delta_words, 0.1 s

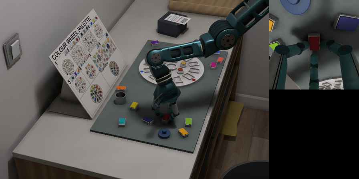R 101 1090 1349, 6 99 12, -53 -7 84, 28, tips 0 -22 153, 20 11 153, -19 11 152. Base. Camera 1121, -1 58 81, 100 3 0

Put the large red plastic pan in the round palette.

R right 0 close 9t500507497i493496497m503498497 B500500500
